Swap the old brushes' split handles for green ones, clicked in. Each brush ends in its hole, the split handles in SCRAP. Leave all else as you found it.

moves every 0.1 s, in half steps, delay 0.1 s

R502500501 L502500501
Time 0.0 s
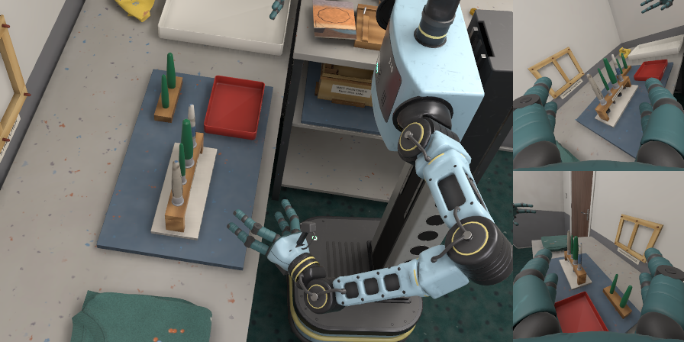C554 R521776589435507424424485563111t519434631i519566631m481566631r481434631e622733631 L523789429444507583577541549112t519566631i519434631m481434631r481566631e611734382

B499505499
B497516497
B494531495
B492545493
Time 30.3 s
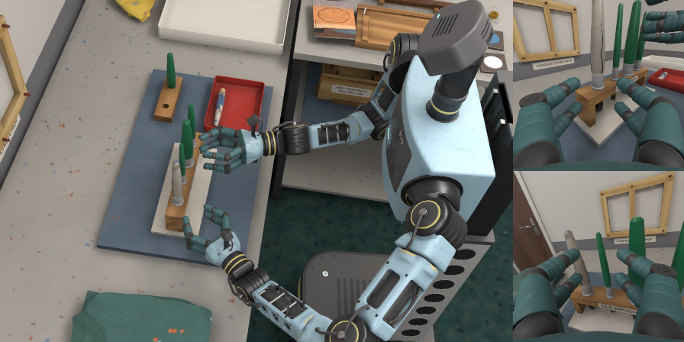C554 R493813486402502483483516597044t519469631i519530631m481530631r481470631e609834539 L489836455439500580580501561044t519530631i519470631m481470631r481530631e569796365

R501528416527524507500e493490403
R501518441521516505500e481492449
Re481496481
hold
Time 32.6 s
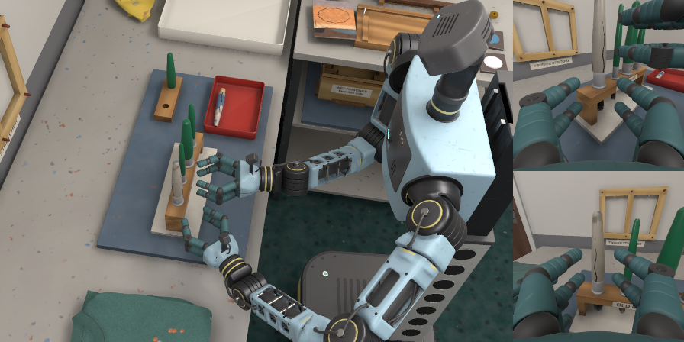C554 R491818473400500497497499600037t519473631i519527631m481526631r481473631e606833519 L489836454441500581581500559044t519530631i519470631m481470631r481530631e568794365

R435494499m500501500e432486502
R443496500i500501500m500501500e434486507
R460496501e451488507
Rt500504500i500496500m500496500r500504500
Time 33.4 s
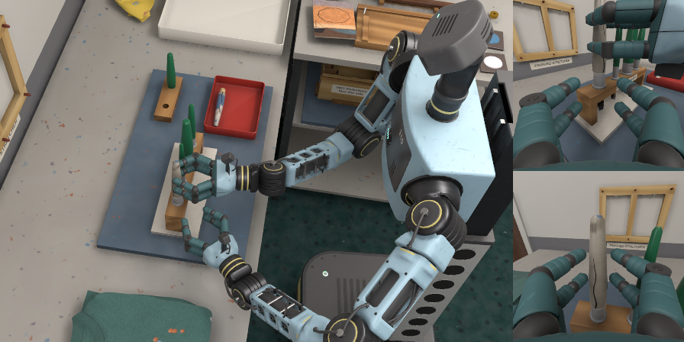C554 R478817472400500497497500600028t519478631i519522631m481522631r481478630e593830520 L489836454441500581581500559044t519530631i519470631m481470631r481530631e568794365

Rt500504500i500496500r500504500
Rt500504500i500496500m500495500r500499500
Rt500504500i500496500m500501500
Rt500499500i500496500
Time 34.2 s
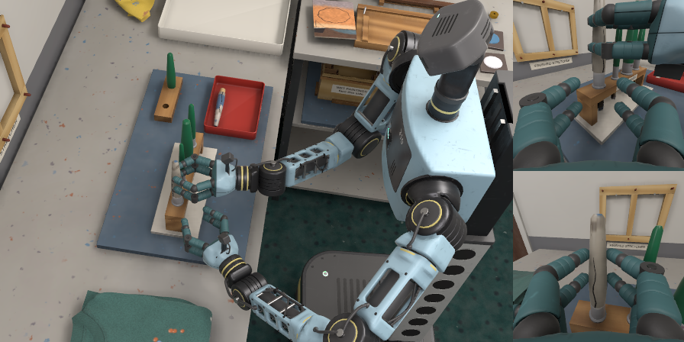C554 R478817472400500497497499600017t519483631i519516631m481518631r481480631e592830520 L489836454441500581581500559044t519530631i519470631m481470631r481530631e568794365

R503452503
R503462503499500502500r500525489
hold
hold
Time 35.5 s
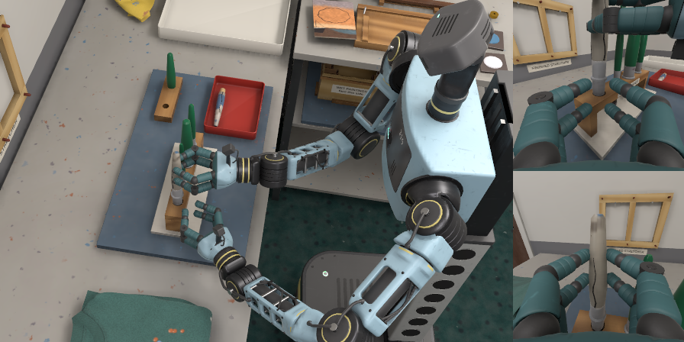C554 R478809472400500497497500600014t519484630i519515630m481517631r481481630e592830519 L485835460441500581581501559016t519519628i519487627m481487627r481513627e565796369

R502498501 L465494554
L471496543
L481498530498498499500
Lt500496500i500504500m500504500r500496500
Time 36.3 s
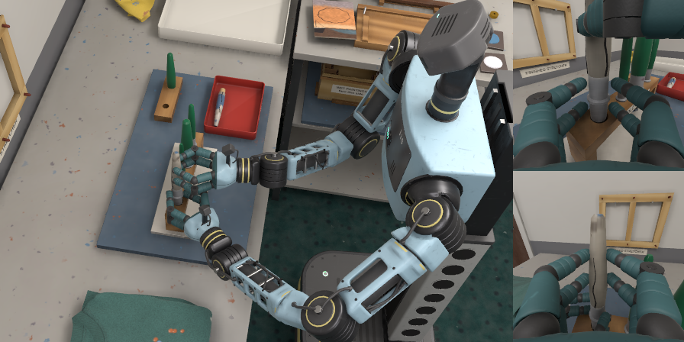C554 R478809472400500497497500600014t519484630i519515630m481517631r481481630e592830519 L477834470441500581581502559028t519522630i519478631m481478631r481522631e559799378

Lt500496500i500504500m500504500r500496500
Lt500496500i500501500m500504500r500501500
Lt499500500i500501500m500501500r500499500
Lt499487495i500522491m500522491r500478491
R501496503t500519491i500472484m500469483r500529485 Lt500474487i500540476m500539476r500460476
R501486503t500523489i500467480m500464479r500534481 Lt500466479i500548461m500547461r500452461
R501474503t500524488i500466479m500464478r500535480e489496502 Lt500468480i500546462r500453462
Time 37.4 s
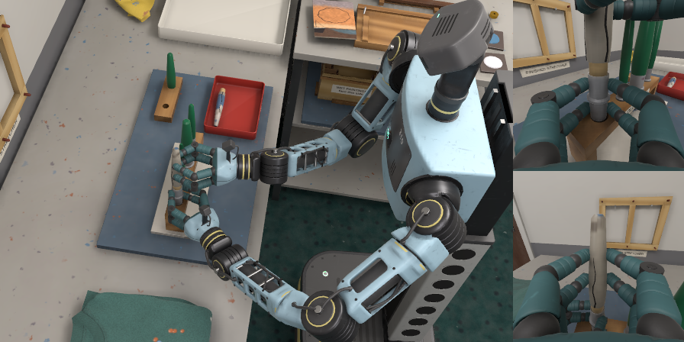C554 R478805472400500497497500600014t519485630i519515630m481516631r481481630e590829520 L477834470441500580580502559017t518516629i519483630m481483630r481517630e559799379

R504472501
R504482501
hold
R501496503
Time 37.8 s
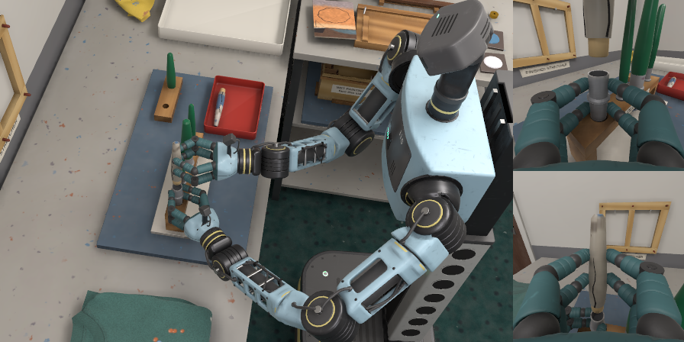C554 R478800472400500497497500600014t519485630i519515630m481516631r481481630e588829520 L477834470441500581580502559017t518516629i519483630m481483630r481517630e559799378

hold
hold
R522496503496502499500
R545494505495504496500
R581492511488508492500
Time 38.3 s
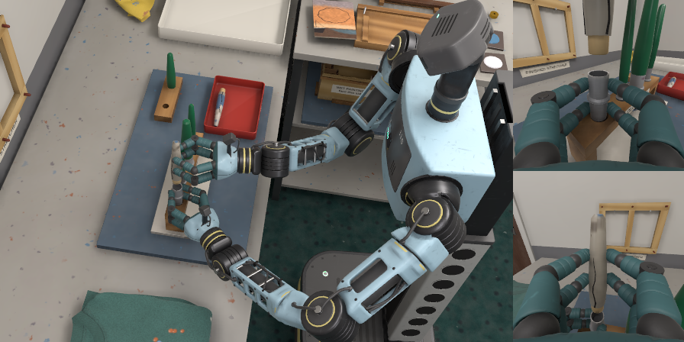C554 R478800472400500497497500600014t519485630i519515630m481516631r481481630e588829520 L477834470441500581580502559017t518516629i519483630m481483630r481517630e559799378

R604492523483514488500e573520491
R610502548472522482500e583520492
R603514577463530477500e580516500
R578528605457536471500e572512499 L501498503
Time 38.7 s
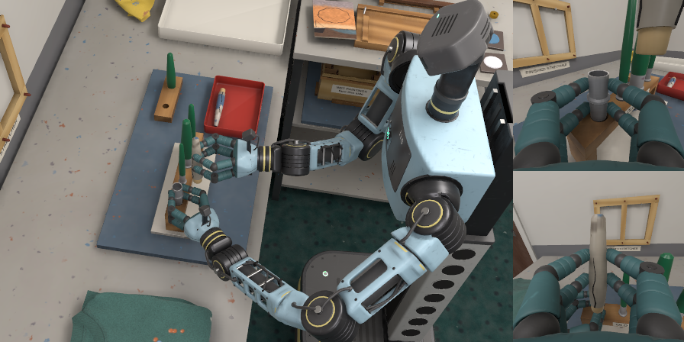C554 R492799475400505502502508600014t519485630i519515630m481516631r481482630e598831519 L477834470441500581581502559017t518516629i519483630m481483630r481517630e559799378

R553538624451540469500e561506493
R535546634450542466500e541504497
R525550637450542466500e530500493
R520550640450542466500r500536479e515500501
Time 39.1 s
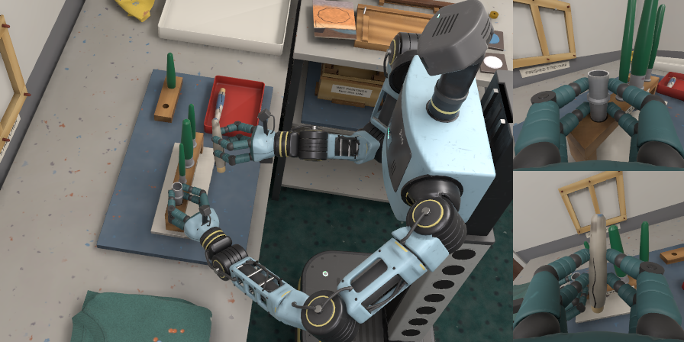C554 R502805492404523517523529593014t519485630i519515630m481516631r481482630e608833519 L477834471441500581581502559017t518516629i519483630m481483630r481517630e559799379

R519552642450542466500e504500499
R519550642450542466500e491500501
R519550642449542464500e482498498
R519550642449542464500e468498500
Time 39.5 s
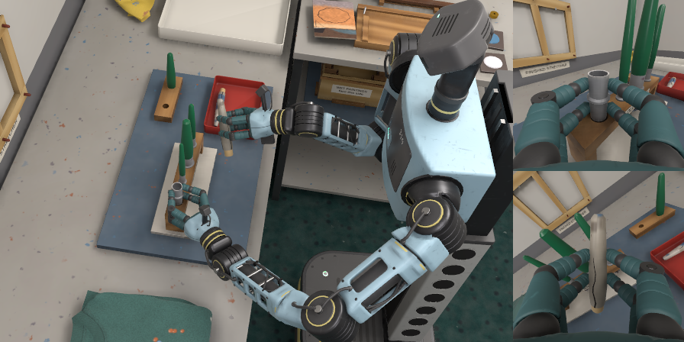C554 R505813513415544527547545576014t519485630i519515630m481516631r481482630e610833520 L477834471441500581581502559017t518516629i519483630m481483630r481517630e559799379

R518550641449542464500e458496507
R518550641450542466500e447496507
R518550641450542466500e439492507
R518550641450542466500e428488507
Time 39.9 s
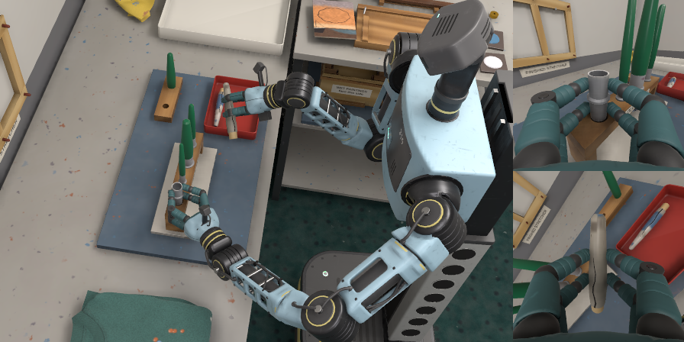C554 R508821534431567529570551550014t519485630i519515630m481516631r481482630e605833520 L477834471441500581580502559017t518516629i519483630m481483630r481517630e559799379

R518550639450542466500e419484515
R517556637448542466500e411478514
R516566626448542466500e413474519
R512586595452540467500
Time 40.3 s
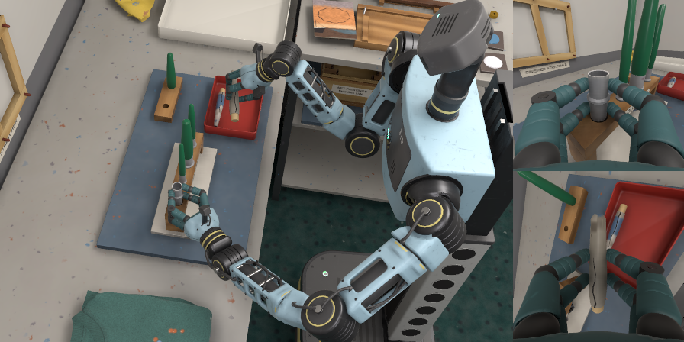C554 R510830556450584521586547520014t519485630i519515630m481516631r481482630e594831522 L477834471441500580580502559017t518516629i519483630m481483630r481517630e559799378

R507602559455536470500 Lt500469482i499546461m499546462
R504606531468528476500
R502598511478518484500
R503582503
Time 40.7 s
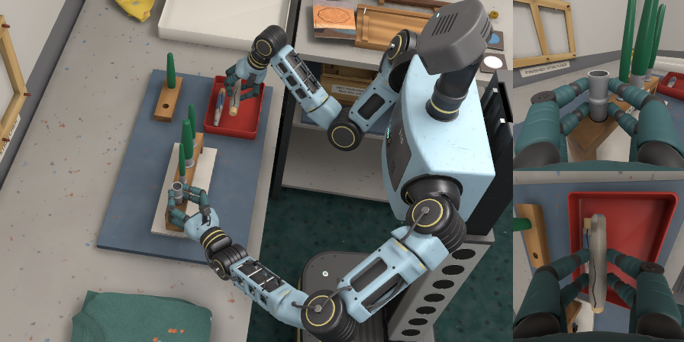C554 R512844567467594507594533492014t519485630i519515630m481516631r481482630e585828524 L477834471441500580580502559017t518517629i519483630m481484630r481517630e559799378

R502564501
R502542501
hold
hold
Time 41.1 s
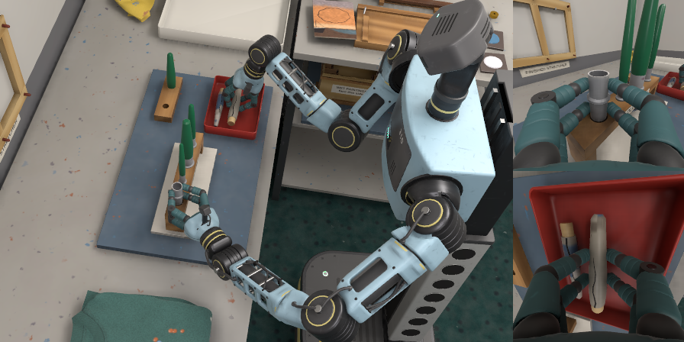C554 R512856568471596503595529487014t519485630i519515630m481516631r481482630e586828523 L477834471441500580580502559017t518517629i519483630m481484630r481517630e559799378

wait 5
R503500499
hold
hold
hold
R501498498t500518492i500473486m500471485r500528486
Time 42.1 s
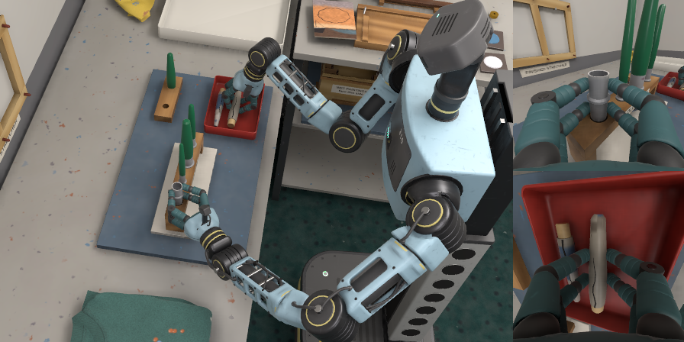C554 R512857568471596504595529487014t519485630i519515630m481516631r481482630e587828523 L477834471441500581580502559017t518517629i519483630m481484630r481517630e559799379

R500492500t500506498i500490496m500489496r500510496
R502476501t500499500i500501500m500501500r500499500
R502456501502500501500e489498509
R503428499511494506500t500498500i500502500m500502500r500498500e490498509
R501406498520488511500t500496500i500505500m500505500r500496500e496500511
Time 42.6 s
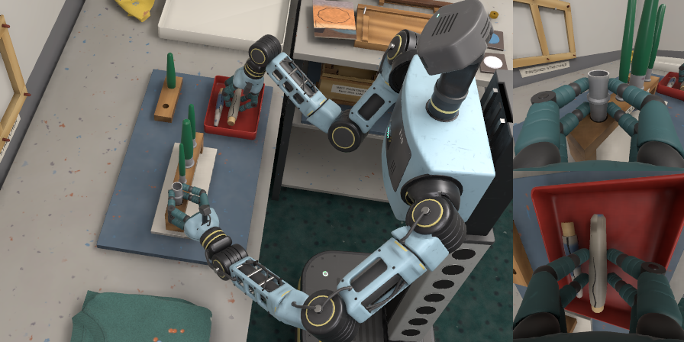C554 R512853568471595504595530487018t519482631i519517631m481519631r481479631e586828523 L477834471441500581580502559017t518517629i519483630m481484630r481517630e559799379

R496402501534478518500t500486500i500514500m500513500r500487500
R489414502543472523500t500488500r500490500
R477444507550468526500i500508500m500507500r500495500
R469468511554466527500t500498500i500503500
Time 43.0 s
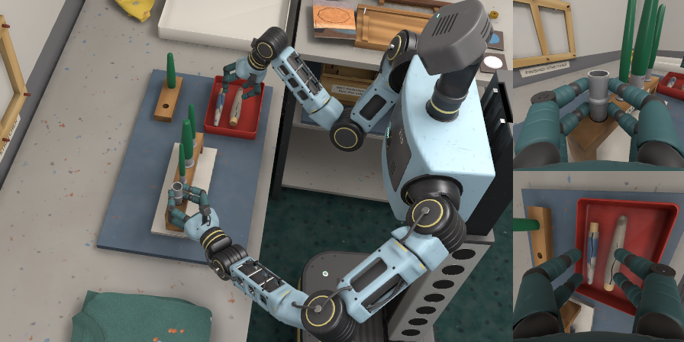C554 R511839568461591517592539503042t519470631i519529631m481530631r481470631e587829524 L477834471441500581581502559017t518517629i519483630m481484630r481517630e559799379

R462486512555464529500
R462494512557464530500
R459496514557462530500e571520533 Li499546461m499546462r499454463
R460498512557462530500e571516539 Li499546461m499546462r499454463
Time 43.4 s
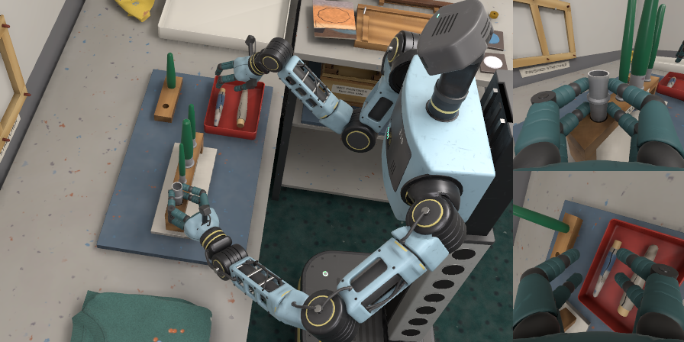C554 R505836571445577533583546532044t519469631i519530631m481530631r481470631e595832526 L477834471441500581581502559017t518517629i519483630m481484630r481517630e559799379

R459500514557462530500e569512547 Li499546461m499546462r499454463
R459502514557464532500e564508547 Li499546461m499546462r499454463
R461500514555464531500 Li499546461m499546462r499454463
R459500514555462531500 Li499546461m499546462r499454463
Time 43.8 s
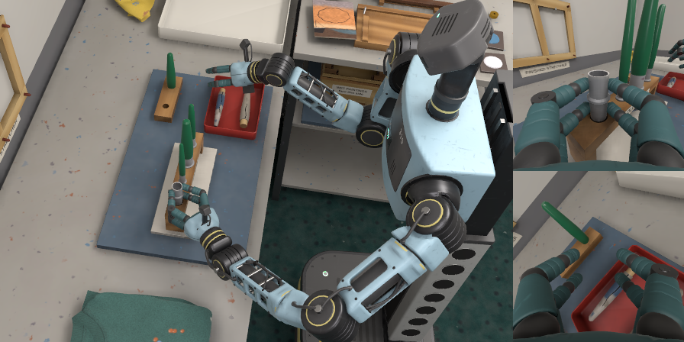C554 R498836573428555541567543561044t519469631i519530631m481530631r481470631e605834532 L477834471441500581581502559017t518517629i519483630m481484630r481517630e559799379

R461500516555462529500 Lt501470482i499546460m499546461r499454462
R461500516557462530500 Li499546460m499546461r499454462
R460502518557464530500 Li499546461m499546462r499454463
R460502518557464532500 Lt500470483i499546461m499546462r499453463
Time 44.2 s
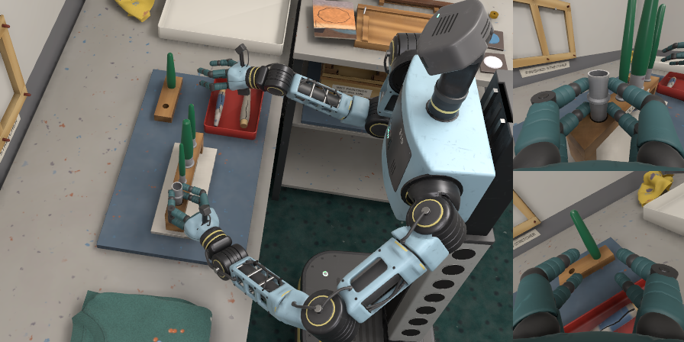C554 R491835575413532538548530583044t519469631i519530631m481530631r481470631e612834540 L477834471441500581580502559017t520517629i519483630m481484630r481517630e559799379

R458510517555464529500 Li499546461m499546462r499453463
R458518517552466528500 Li499546461m499546462r499453463
R461528514541472522500 Li499546461m499546462r499453463
R469532511530480517500 Li499546461m499546462r499453463
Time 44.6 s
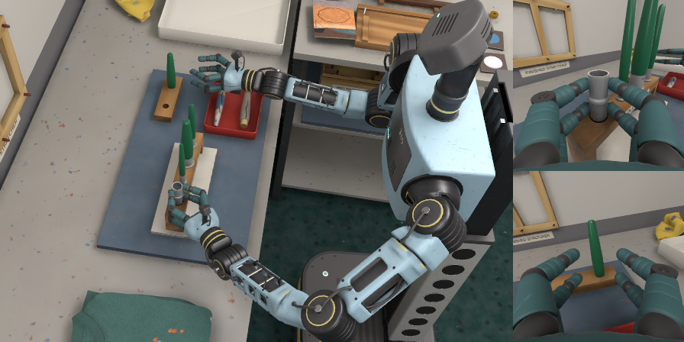C554 R484836578404508527528509595044t519469631i519530631m481530631r481470631e613832548 L477834471441500580580502559017t520517629i519483630m481484630r481517630e559799379

R480524508520488511500 Li499546461m499546462r499453463
Li499546461m499546462r499453463
Li499546461m499546462r499453463
Li499546461m499546462r499453463
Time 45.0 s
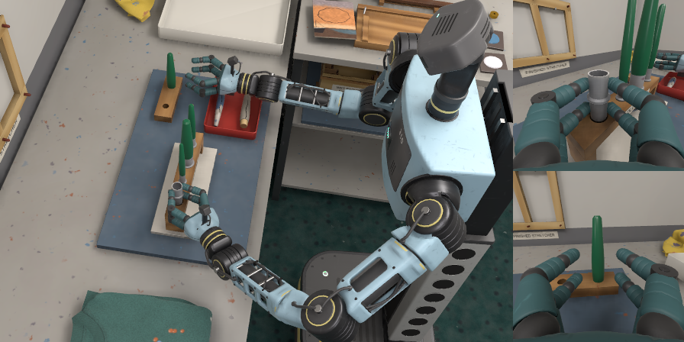C554 R480839579402500521521500598044t519469631i519530631m481530631r481470631e609832549 L477834471441500580580502559017t520517629i519483630m481484630r481517630e559799378

Li499546460m499546461r499453462
hold
R498498499t500504500i500496500m500496499r500504500
R482496502t500503500i500495500m500494499r500505500
R462494506501498498500t500503500i500497500m500497500r500503500
R444494509t500503500i500496500m500496500r500504500
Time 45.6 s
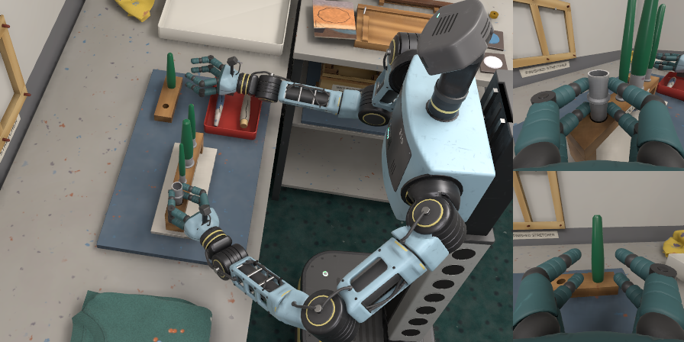C554 R480840579402500521521500598039t519472631i519527631m481528631r481472631e608832549 L477834471441500581580502559017t520517629i519483630m481484630r481517630e559799379

R435494512t499500500i500500501m500501500r500500501
R437496510t500503499i500495499m500495499r500505499
R444496510t500500501i500501500m500501500r500499500
R462496506
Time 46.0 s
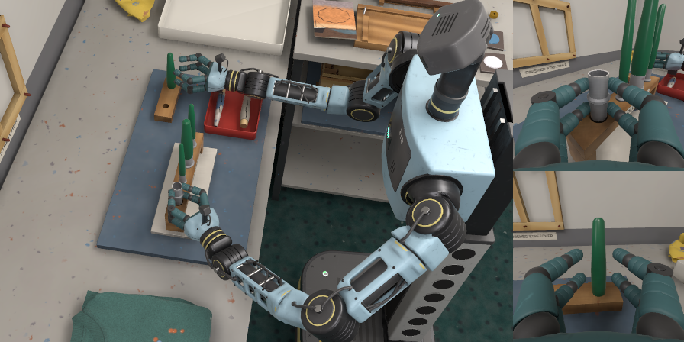C554 R471839581402500520520500598035t518474631i519525631m481525631r481475631e599830551 L477834471441500580580502559017t520517629i519483630m481484630r481517630e559799378

R480498504t500504501i500496501m500497501r500504501
Rt500506499i500496500r500504500
R500500500t500506499i500495500m500496500r500505500
Rt500506500i500495500m500495500r500505500
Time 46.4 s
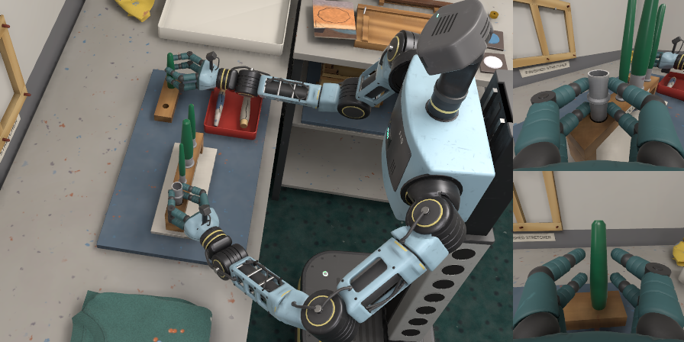C554 R466839582402500520520500598028t519477631i519522631m481523631r481478631e593828552 L477834471441500581580502559017t520517629i519483630m481484630r481517630e559799378

Ri500495500m500495500r500505500
Rt500504500i500495500m500495500r500505500
Rt500505500i500495500m500500499r500500499
Rt500502499i500497499m500496499r500504499
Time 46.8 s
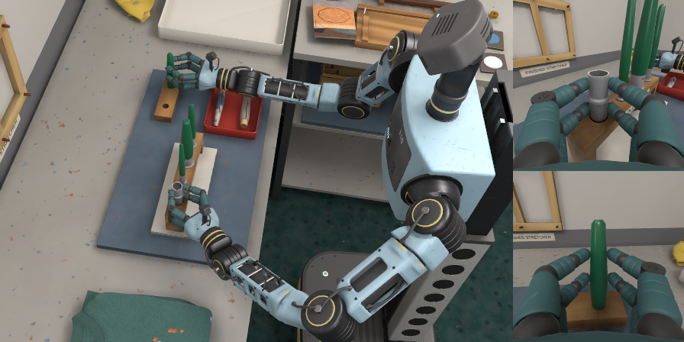C554 R466839582402500520520500598018t519483631i519518631m481520632r481481632e593828552 L477834471441500581580502559017t520517629i519483630m481484630r481517630e559799378

Rt500505498i500492497m500491497r500509497
R502496501t500508496i500486494m500484495r500515495
R502480501t500513494i500478490m500477490r500522490
R503458499t500517493i500473487m500472487r500527487
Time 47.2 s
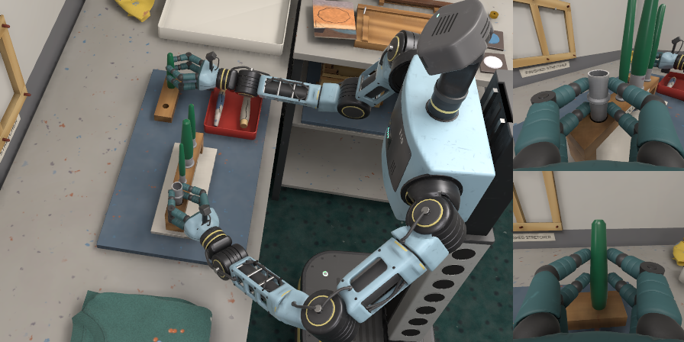C554 R466839582402500520520500598015t519485631i519517631m481519631r481482631e593828552 L477834471441500581580502559017t520517629i519483630m481484630r481517630e559799378

R510430489t500516493
R524412474i500474486m500472486
R548416445500496500500e557504526
R570430418500494500500e575512511
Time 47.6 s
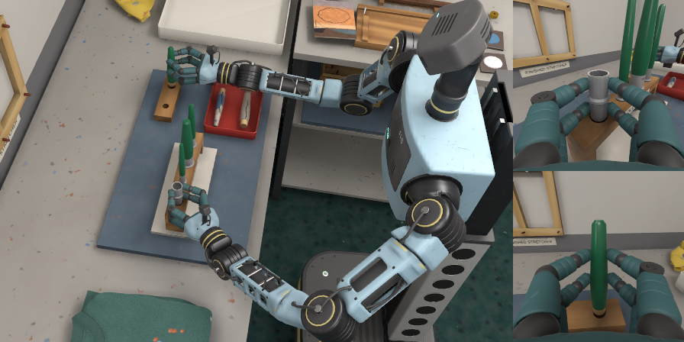C554 R467831581402501520520500598014t519486630i519516631m481518631r481483630e596828555 L477834471441500581581502559017t520517629i519483630m481484630r481517630e559799378

R587446399499492502500e585516491
R595452389499492502500e589518475
R596454385499492502500e586516466
R595454382e582514458
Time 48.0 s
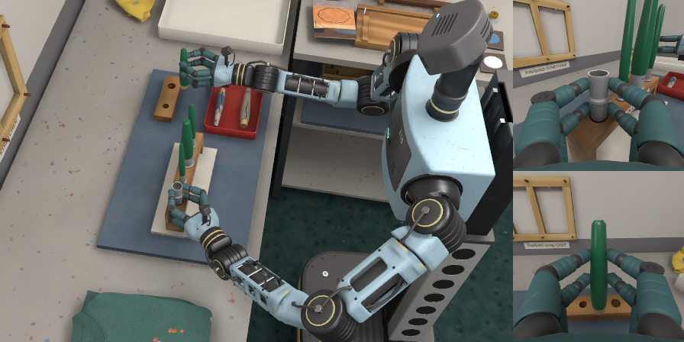C554 R478822567402501517517500598014t519486630i519516631m481518631r481483630e608830555 L477834471441500581581502559017t520517629i519483630m481484630r481517630e559799378

R589456380499492502500e574510451
R582456376499492502500e564510442
R570458369499490502500e552508435
R559460364501490503500e538508426
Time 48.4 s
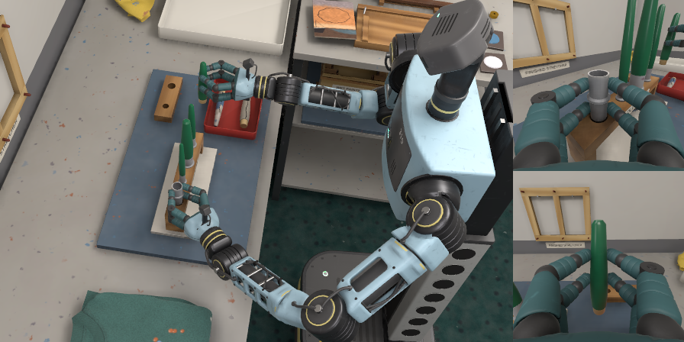C554 R491815549401501514514500599014t519486630i519516631m481518631r481483630e620832548 L477834471441500581581502559017t520517629i519483630m481484630r481517630e559799379

R544460357501490503500e521508420
R533464353500490500500e508506414
R521464351500490500500e494504411
R512466348500490500500e487500409
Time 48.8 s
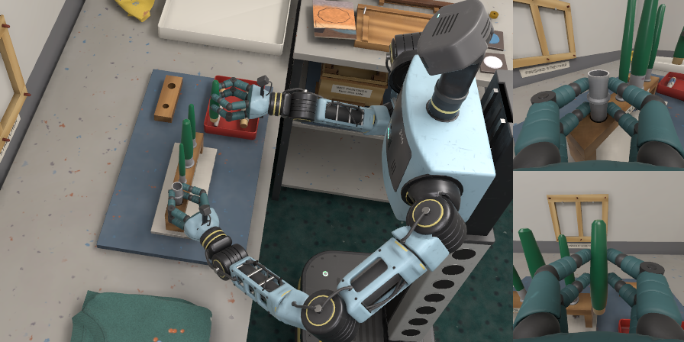C554 R499810527400501509509500600014t519486630i519516631m481518631r481483630e625833536 L477834471441500581581502559017t520517629i519483630m481484630r481517630e559799379

R507466348499488502500
R505466348499488502500e474496421
R503466347499488502500e459498448
R501468348500488500500e437502474
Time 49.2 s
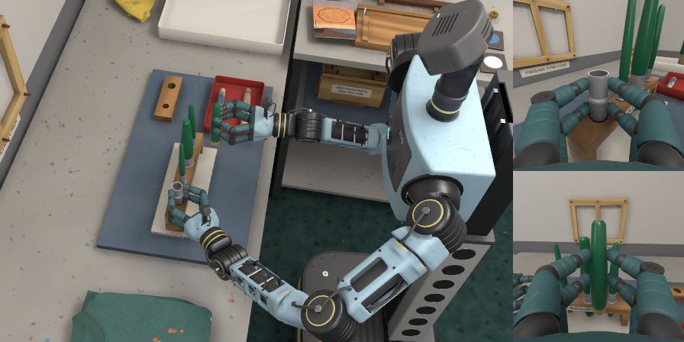C554 R500805504400501504504500600014t519486630i519516631m481518631r481483630e623833522 L477834471441500581581502559017t520517629i519483630m481484630r481517630e559799379

R488472361500488500500e414502492
R472478377499490502500e396500501
R452488405499492502500e385496509
R437494432e389490511
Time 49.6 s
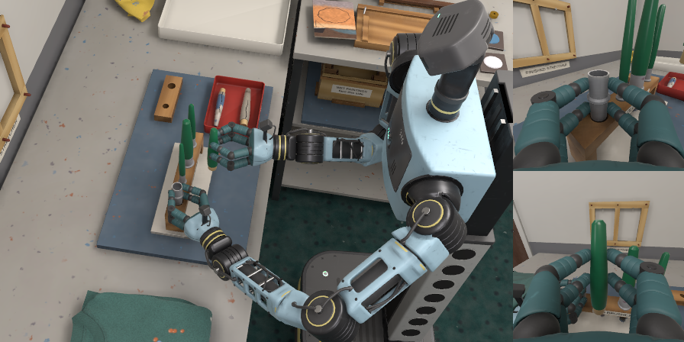C554 R498800482400501499499500600014t519486630i519516631m481518631r481483630e612833518 L477834471441500580580502559017t520517629i519483630m481484630r481517630e559799379

R425500460500496500500e395484511
R419504477e403480513
R423506491e418480510
R434506496
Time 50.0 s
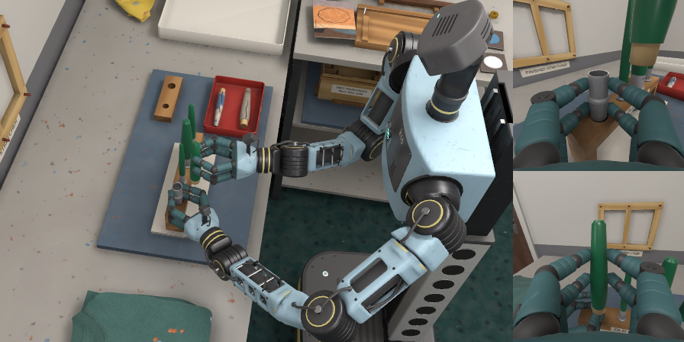C554 R487800473400500497497500600014t519486630i519516631m481518631r481483630e596831519 L477834470441500580580502559017t520517629i519483630m481484630r481517630e559799379

R455506502
R476502502500498500500 Lt499470484
hold
hold
